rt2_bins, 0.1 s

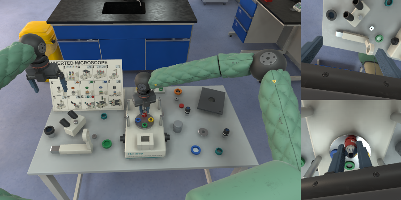R 724 183 116, 0 0 -100, 27 -96 0, 24. L 669 585 338, 0 0 -100, 0 -100 0, 110. Camera -24 206 950, 71 -5 -71, -6 -100 2

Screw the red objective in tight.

0 128 128 128 128 128 128 216 128 128 128 128 128 128 0
